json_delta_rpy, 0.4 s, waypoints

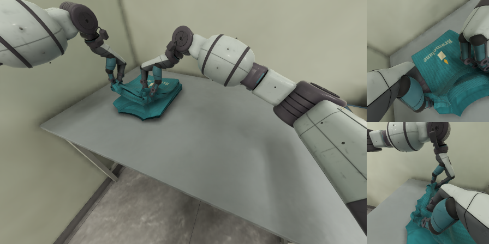R 742 179 920, -38 22 -90, 40 92 6, 5, tips 26 41 153, 28 67 155, 6 66 154. L 813 355 921, -35 12 -93, -89 28 37, 3, tips 17 -38 154, 26 -62 154, 6 -61 154. Base. Head 2 46. Camera 260 3 1224, 70 3 -72, 4 -100 0

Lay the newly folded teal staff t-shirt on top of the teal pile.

{"right": {"position": {"x": -2.1, "y": 0.8, "z": 12.2}, "rotation": {"roll": 2.2, "pitch": 7.4, "yaw": 0.1}, "grip": 0.00, "thumb": {"thumb_x": -1.6, "thumb_y": 24.5, "thumb_z": -9.1}, "index": {"index_x": 0.9, "index_y": -17.8, "index_z": -7.4}, "middle": {"middle_x": 0.9, "middle_y": -6.4, "middle_z": -3.2}}, "left": {"position": {"x": -2.0, "y": 0.2, "z": 12.3}, "rotation": {"roll": 2.8, "pitch": 7.7, "yaw": 0.2}, "grip": 0.00, "thumb": {"thumb_x": 6.9, "thumb_y": -31.0, "thumb_z": -10.0}, "index": {"index_x": 3.0, "index_y": 17.5, "index_z": -7.3}, "middle": {"middle_x": -0.1, "middle_y": 7.1, "middle_z": -4.0}}, "base": {"forward": 0.0, "left": -0.1, "turn_left": 0.0}}
